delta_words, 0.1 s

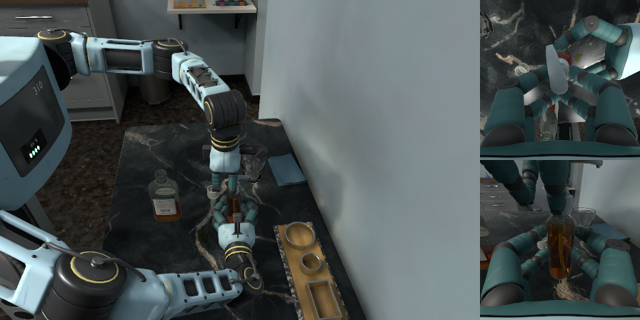R 3 616 539, -8 4 100, 100 -3 8, 29, tips 19 -22 130, 19 24 131, -19 23 131, -19 -22 130. L -18 557 545, 1 100 3, -3 3 -100, 17, tips 18 16 130, 19 -17 131, -19 -5 127, -19 5 126. Base. Camera 717, 2 65 76, 100 -3 0

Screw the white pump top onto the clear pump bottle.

R left 1 tipaway 0 close 15t500530485i500456473m500456472r500542474 L right 3 away 8 cw 28 tipleft 1 close 15t500476489i500539476m500525483r500475484 B500500500
